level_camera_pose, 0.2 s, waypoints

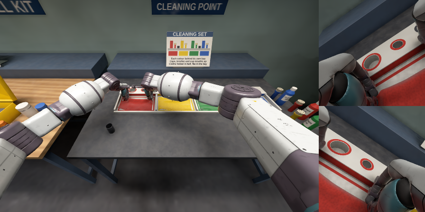R -79 603 676, 0 100 -3, 1 3 100, 0, tips 21 55 150, 31 66 153, 6 67 153. L -264 602 676, 1 100 -3, 0 -3 -100, 0, tips 23 -51 151, 30 -70 154, 6 -71 154. Base. Head 0 46. Camera 634, 0 72 70, 100 0 0
R480651419500600497501503600000t500500500i500500500m500500500 L434651419501600497500497400000t500500500i500500500m500500500 B500500500 E500500

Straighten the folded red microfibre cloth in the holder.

R481651420500600499501501600000t502511496i498491496m501498499 L434651419500600497500497400000t501487494i500510496m501504498
